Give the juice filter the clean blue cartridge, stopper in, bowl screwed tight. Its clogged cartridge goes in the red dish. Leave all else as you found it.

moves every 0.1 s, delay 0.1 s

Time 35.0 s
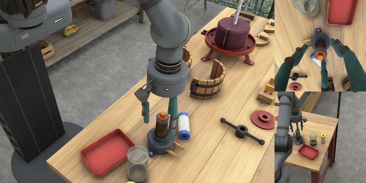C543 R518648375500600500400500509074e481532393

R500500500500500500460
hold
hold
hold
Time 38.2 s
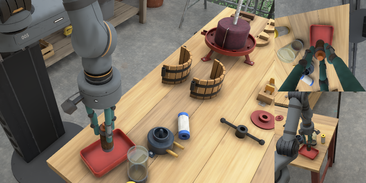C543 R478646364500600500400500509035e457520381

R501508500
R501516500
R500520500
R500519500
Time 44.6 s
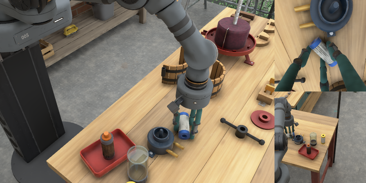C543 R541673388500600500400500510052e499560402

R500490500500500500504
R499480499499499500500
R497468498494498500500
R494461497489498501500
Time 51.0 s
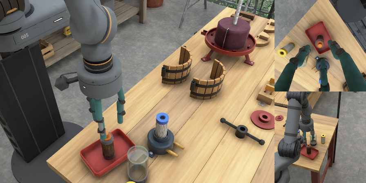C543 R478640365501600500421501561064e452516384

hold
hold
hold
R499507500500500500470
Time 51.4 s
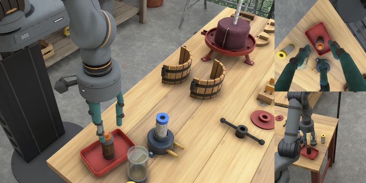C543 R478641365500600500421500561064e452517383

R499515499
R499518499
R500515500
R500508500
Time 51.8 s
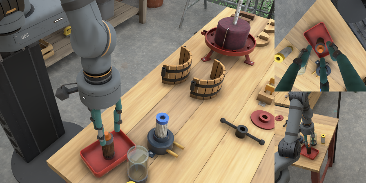C543 R477647364500600500421500562048e455520381

hold
R500500500
hold
R500500500500500500466
hold
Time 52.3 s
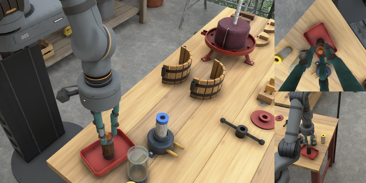C543 R477648364500600500421500561034e456522380

hold
hold
hold
hold
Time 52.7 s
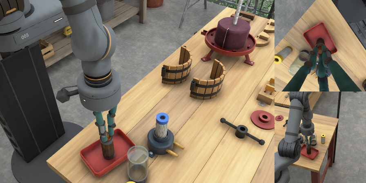C543 R477648364500600500421500561014e456522380

hold
hold
R500498500
R500491500
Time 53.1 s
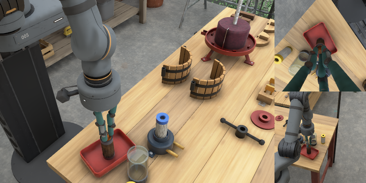C543 R477648364500600500421500561014e456521380

R500481501
R500471501
R501467501500499500500
R506473502501495500500
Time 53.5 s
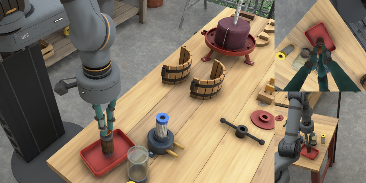C543 R478640364500600499421501561014e452517383

R512482503501491501500
R518491504500487501500
R523498506500484500500
R524500507500482500500
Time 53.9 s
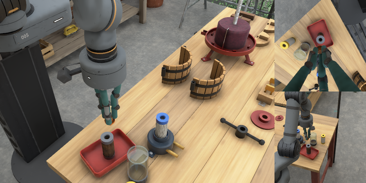C543 R484632366500600500412500548014e452514387

R524500507500482499500
R524500507500482499500
R524500507499482499500
R525500507499482500500
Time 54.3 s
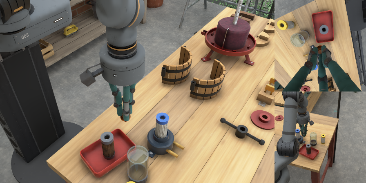C543 R493632369500600500403500526014e457516389

R524500507500483500500
R524500506500483499500
R524500506500482499500
R524500507500482500500
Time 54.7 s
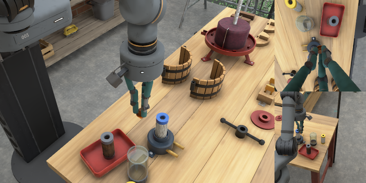C543 R504632371500600500400500499014e463519391

R524500507500483500500
R522501507500484499500
R519503505500485499500
R513508503499490499500
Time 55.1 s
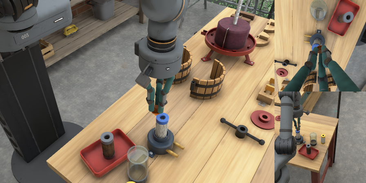C543 R514632374500600500404500472014e470523393

R507513502499495500500
R503515501500498500500
R501514500
R500513500
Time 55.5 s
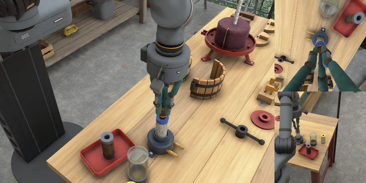C543 R518637375500600500407500462014e474527393

R500512500
R499514500
R500516500
R500516500
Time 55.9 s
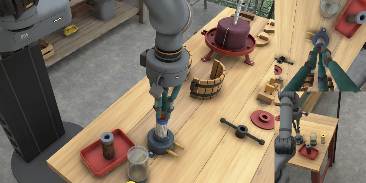C543 R518640375501600499407501462014e476530392

R500512500
R500507500
R500501500
R500500500
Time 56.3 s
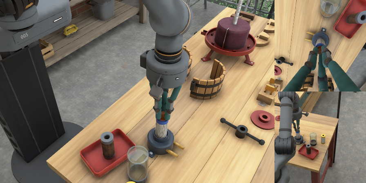C543 R518641375501600500407501462014e476529392

hold
hold
R499500500500500500540
R500500500500500500540
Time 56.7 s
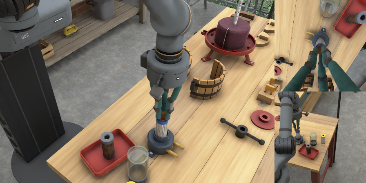C543 R518640375500600500407500462014e475529392

R500500500500500500540
R500500500500500500540
R500501500500500500540
R500501500500500500540
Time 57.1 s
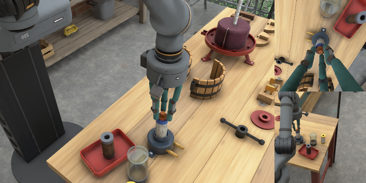C543 R518640375500600500407500462032e475529392

R500500500500500500540
R500500500500500500532
R500500500
hold
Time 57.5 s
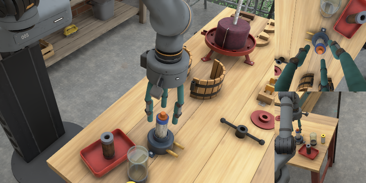C543 R518640375500600500407500462069e476529392

hold
hold
R500496500
R500488500
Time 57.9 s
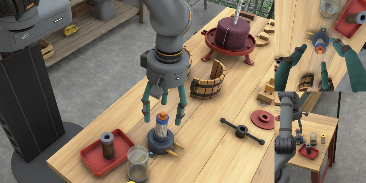C543 R518640375500600500407500462082e475529393

R499483498
R496484495
R492490488500501501500
R487496479500502501500
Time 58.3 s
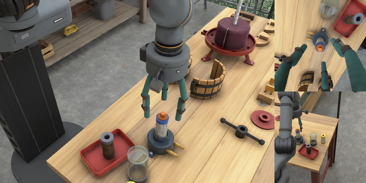C543 R517634374500600500407500462082e472525392

R482499470501502500500
R477500464501502500500
R476500461500503500500
R478500463500503500500
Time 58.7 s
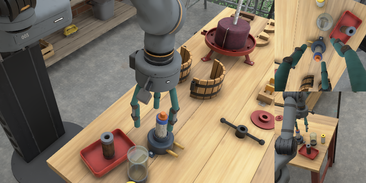C543 R508633360500600500406500466082e466525383

R482503470500502500500
R486508478499502500500
R491512486
R496515493
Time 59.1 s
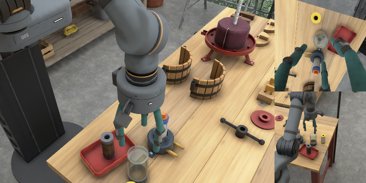C543 R501635349500600500405500468082e462527378

R499513497
R500506499
hold
hold
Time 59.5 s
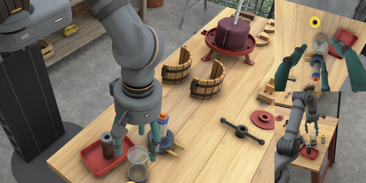C543 R500640347500600500405500469082e463529375

hold
R500509500
R500518500
R500527500
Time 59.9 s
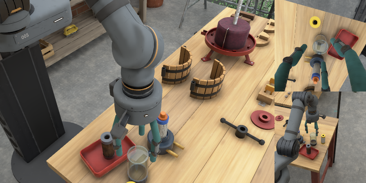C543 R500641347500600500405500469082e463530375

R500531500
R500527500
R500520500
R500511500
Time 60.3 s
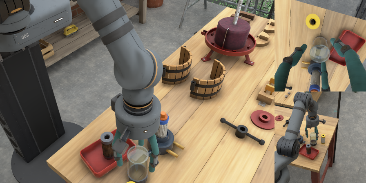C543 R500654347500600500405500469082e467539372

hold
hold
hold
R500500500500500500460
R500500500500500500460
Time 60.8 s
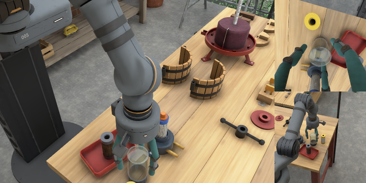C543 R500656347500600500405500469082e468539372

R500500500500500500460
R499500500500500500460
R499500500500500500460
R500500500500500500460
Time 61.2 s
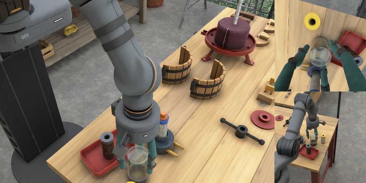C543 R500656347500600500405500469063e468539372

R500500500500500500460
R500500500500500500490
R500498500500500500490
R500490500500500500490
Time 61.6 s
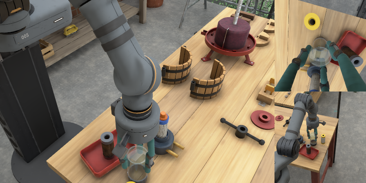C543 R500656347500600500405500469056e467539372

R500479500
R500465500
R500454500
R500449500
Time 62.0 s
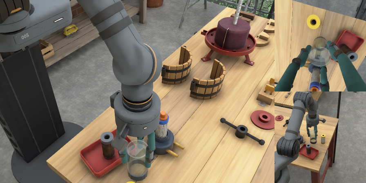C543 R500647347500600499405500469056e465533374

R500449501
R501454502
R503462505501498501500
R508472511501496500500
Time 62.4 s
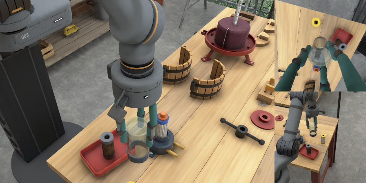C543 R500625347501600499405500469056e459522379

R512481519500494500500
R518489530500491501500
R523494537500489501500
R526496541500487500500
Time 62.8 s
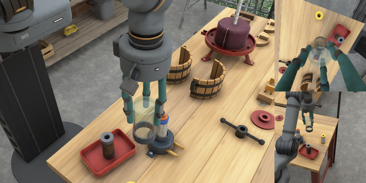C543 R506616358500600500409500458056e462519388

R525497540500487500500
R520498532500490499500
R514502522500493499500
R508511512501496500500
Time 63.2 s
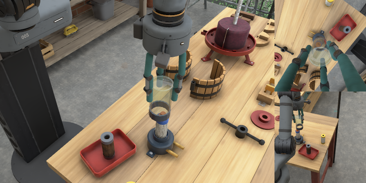C543 R517615373500600499418500443056e467518395

R503521505501498500500
R501531501
R500538500
R500540500
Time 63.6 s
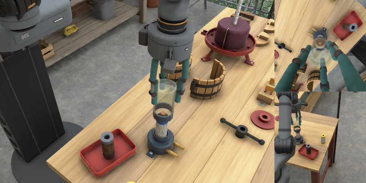C543 R518623375500600500419500441056e470522395

R500537500
R500528500
R500518500
R500513500
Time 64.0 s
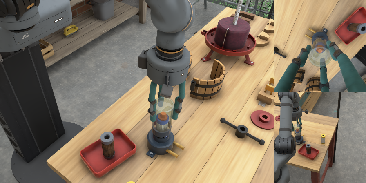C543 R518640375500600500419500441056e476530392

R500511500
R500506500
hold
hold
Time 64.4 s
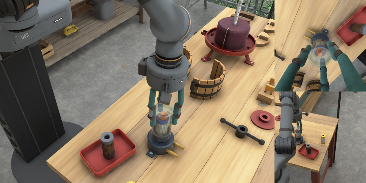C543 R518644375500600500419500441056e477531392

hold
R500502500500504500500
R500502500500522500500
R500502500500542500500
R500502500500551500500e500501500
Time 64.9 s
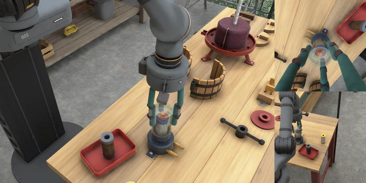C543 R518644375500600500408500461056e477531392

R500502500500553500500
R500502500500553500500
R500502500500554500500
R500502500501554500500
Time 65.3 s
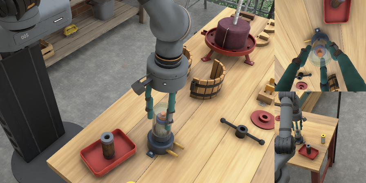C543 R518644375500600500408500538056e478531392

R500502500501553500500
R500502500501553500500
R500502500501553500500
R500502500501554500500
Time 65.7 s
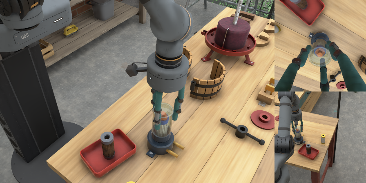C543 R518644375500600500464500593056e479530393

R500502500501554500500
R500502500501553500500
R500502500500553499500
R500502500500554499500
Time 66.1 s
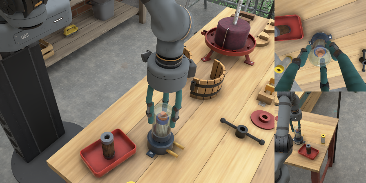C543 R518644375500600500533500594056e480530394

R500502500501554499500
R500502500501553499500
R500502500500553499500
R500502500500553499500
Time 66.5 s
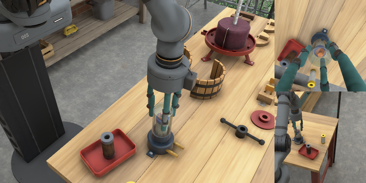C543 R518644375499600500591501541056e481529394

R500501500500553499500
R500501500500553499500
R500501500500554499500
R500501500500554499500
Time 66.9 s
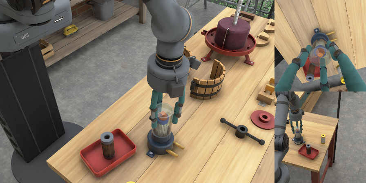C543 R518644375499600500593501463056e482529395

R500501500500553499500
R500501500500553500500
R500501500500553500500
R500501500500553500500e500500500
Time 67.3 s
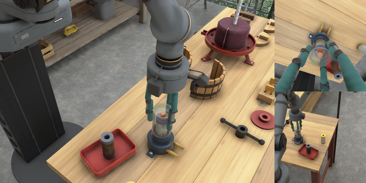C543 R518644375500600500528500404056e483528397

R500501500500550500500
R500501500500531500500
hold
hold
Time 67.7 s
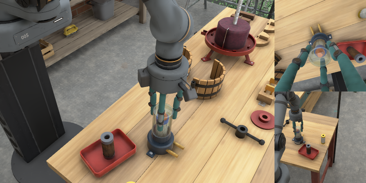C543 R518644375500600500471500404056e483528397

R500501500500500500500
hold
R500501500500500500513
hold
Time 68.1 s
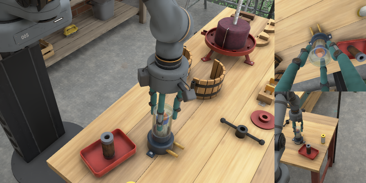C543 R518644375500600500471500404056e483528397

hold
hold
R500500500
hold
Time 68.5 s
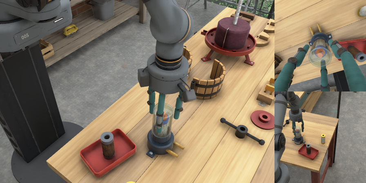C543 R518645375500600500471500404069e483528397

R500500500500496500500
R500500500500477500500
R500500500500457500500
R500500500500448500500
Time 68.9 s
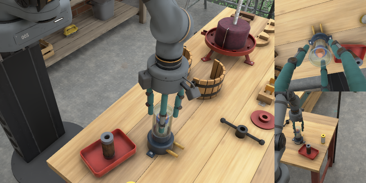C543 R518645375500600500495500400069e483528397

R500500500500446500500
R500500500500446500500
R500500500500446500500
R500500500500446500500
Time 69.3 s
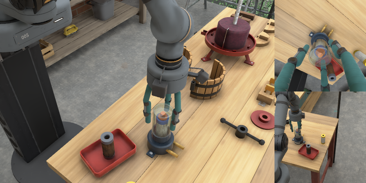C543 R518645375499600500577500436069e482529395

R500500500500446500500
R500499500500446500500
R500499500500447500500
R500500500501447500500
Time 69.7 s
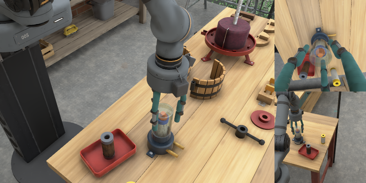C543 R518644375500600499600500503069e481529395

R500500500501446500500
R500500500500446500500
R500500500500446500500
R500500500500446500500
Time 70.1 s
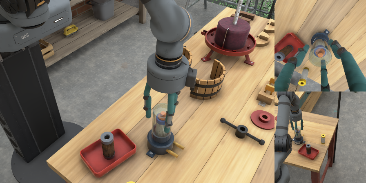C543 R518644375500600500558500581069e480529394

R500500500500447500500
R500500500500447500500
R500500500500446500500
R500500500500446500500
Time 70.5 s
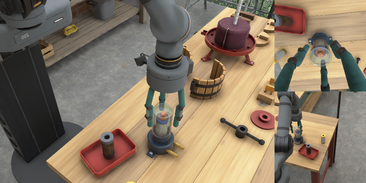C543 R518644375500600500480500598069e479530393

R500500500500446500500
R500500500500446500500
R500500500500450500500
R500500500500469500500
